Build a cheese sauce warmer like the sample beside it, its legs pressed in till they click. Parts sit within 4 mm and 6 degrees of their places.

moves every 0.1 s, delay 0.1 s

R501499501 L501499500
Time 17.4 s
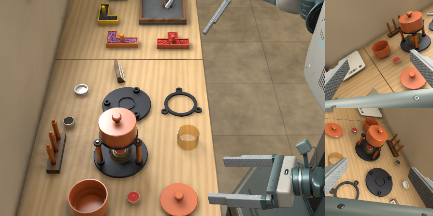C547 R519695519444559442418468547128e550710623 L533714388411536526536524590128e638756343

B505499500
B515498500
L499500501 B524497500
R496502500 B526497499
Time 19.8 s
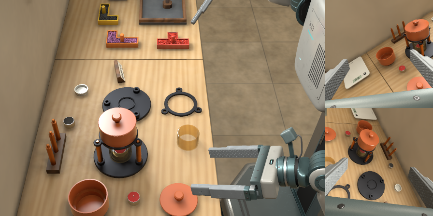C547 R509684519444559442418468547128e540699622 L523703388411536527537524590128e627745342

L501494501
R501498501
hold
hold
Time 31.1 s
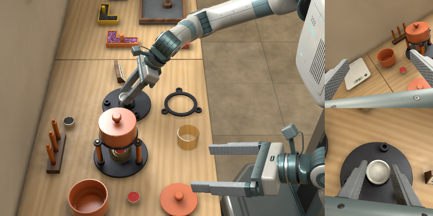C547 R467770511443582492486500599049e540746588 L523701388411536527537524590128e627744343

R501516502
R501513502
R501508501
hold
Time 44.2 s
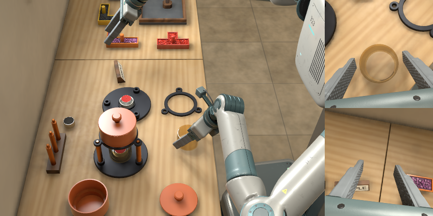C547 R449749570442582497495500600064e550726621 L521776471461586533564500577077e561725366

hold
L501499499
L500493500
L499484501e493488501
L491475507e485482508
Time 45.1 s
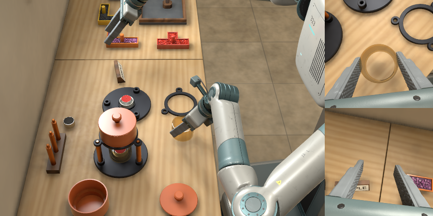C547 R449749570442582497495500600064e550726621 L513766478460586532563500578073e551718375

L448485541500495501500
L447488540500495501500e470488551
L448490540500495501500
L447491540500495501500
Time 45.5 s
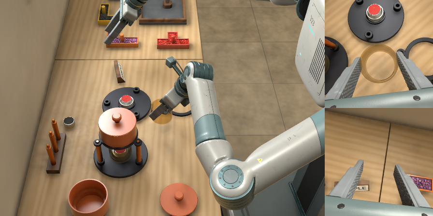C547 R449750570442582497495500600064e550726621 L495761492459586529558500581073e541714392

L447493541500495501500
L448496539500496501500
L453500535500496501500
L463505528
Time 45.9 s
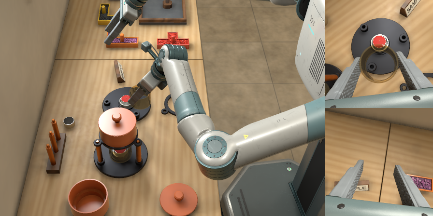C547 R449750570442582497495500600064e550726621 L476760506458587527554500584073e534711411

L476509518
L487510509
hold
hold
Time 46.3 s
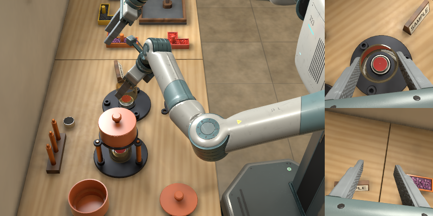C547 R449750570442582497495500600064e550726621 L468763513457587526552500585073e533712418

L501500499501500501500
hold
L501499499
L501500499
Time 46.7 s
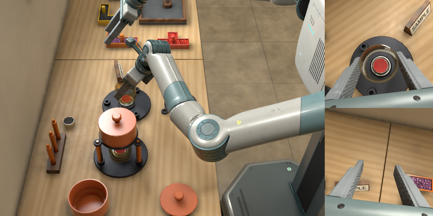C547 R449749570442582497495500600064e550726621 L468764513457586527552500585073e533712418

L501507499
L501515499
L501519500
L501518500
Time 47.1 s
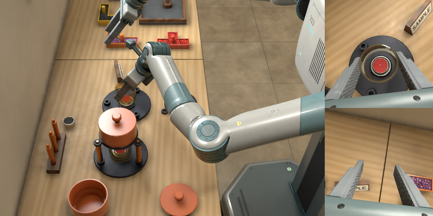C547 R449749570442582497495500600064e550726621 L467767513457586527552500585073e534715418

L502515499
L502511499
hold
L501501499
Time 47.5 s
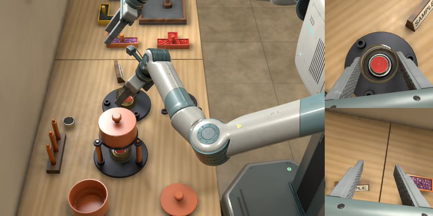C547 R449750570442582497495500600064e550726621 L468772513457586527552500585073e535718418

hold
hold
L501499499500500500514
hold
hold
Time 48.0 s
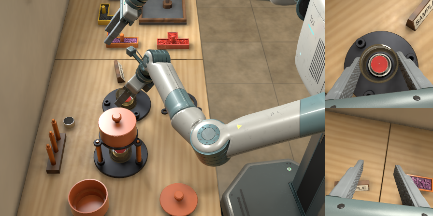C547 R449749570442582497495500600064e550726621 L468773513457586527552500585087e535718418

hold
L503493499
L505483497
L503470491500499501500
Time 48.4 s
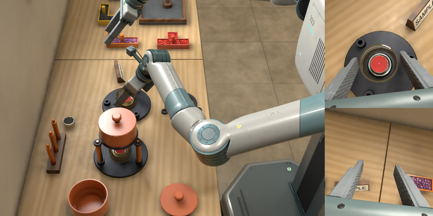C547 R449750570442582497495500600064e550726621 L468771513457586527552500585087e535717418

L496459483500498501500
L483457473501494501500
L468461464502489502500
L457468458502484503500
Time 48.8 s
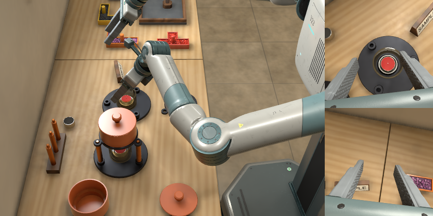C547 R449749570442582497495500600064e550726621 L463758505454585525547500588087e533710413

L450473454501481504500
L447476453501480504460
L446477453501480505460
L446479454501480505465
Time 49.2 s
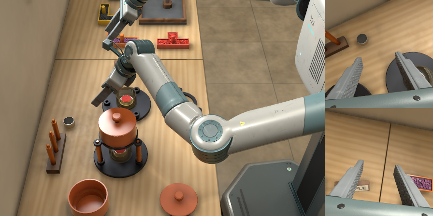C547 R449750570442582497495500600064e550726621 L445749490446583515526500597047e532704412

L446482453501480505500
L447485455500481505500
L451490458500484505500
L459496467500488504500
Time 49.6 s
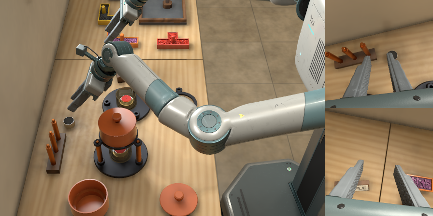C547 R449749570442582497495500600064e550726621 L426744475440580503504500600034e531699417

L471503476
L482506487
L492505493
hold
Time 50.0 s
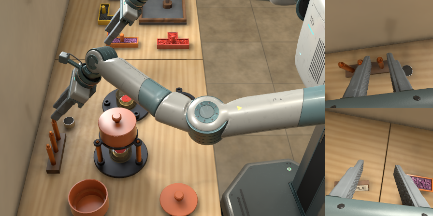C547 R449750570442582497495500600064e550726621 L418746469439579499498500600034e530699421

hold
hold
L500507500
L497516501500499500500
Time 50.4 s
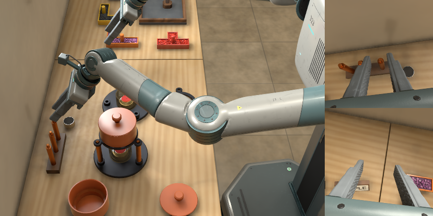C547 R449749570442582497495500600064e550726621 L417747469438579499498500600034e530699421

L493528501
L491535500
L491536499
L493532498500500501500
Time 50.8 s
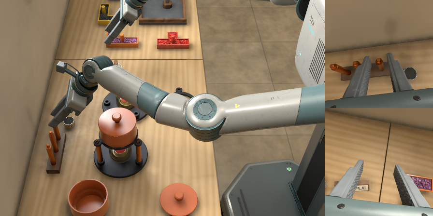C547 R449750570442582497495500600064e550726621 L414758469439579499497500600034e530703428

L495522498
L497514498
L500507499
hold
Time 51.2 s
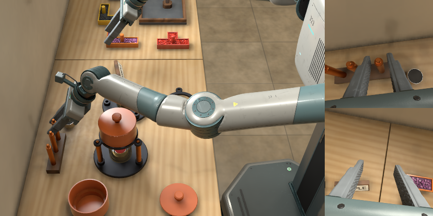C547 R449749570442582497495500600064e550726621 L412764469438579499498500600034e531706432

L502500499
hold
L502498499500500500466
hold
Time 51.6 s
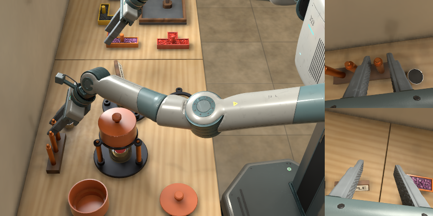C547 R449749570442582497495500600064e550726621 L412765469438579498498500600034e531706432

hold
hold
L502495499
L502489499
L504480500
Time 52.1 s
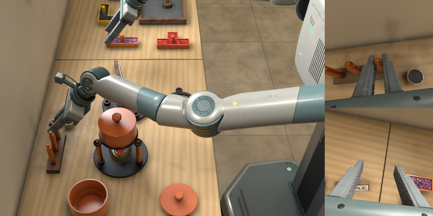C547 R449750570442582497495500600064e550726621 L412764469438579498498500600015e531705432

L506473502
L513470510500502500500
L523472524500504500500
L534478537500507500500
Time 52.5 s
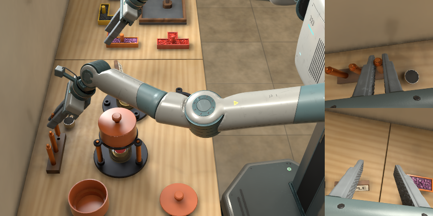C547 R449749570442582497495500600064e550726621 L414756471438579499499500600015e530702428

L541486546500510500500
L545492550500512500500
L546497552500513500500
L546500553501513499500
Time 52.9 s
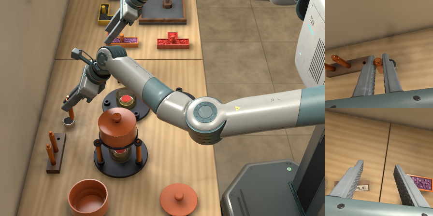C547 R449749570442582497495500600064e550726621 L427751487438578506510501599015e531704423

L546503552501513499500
L544506550500512499500
L540510545500510500500
L531512535500507500500
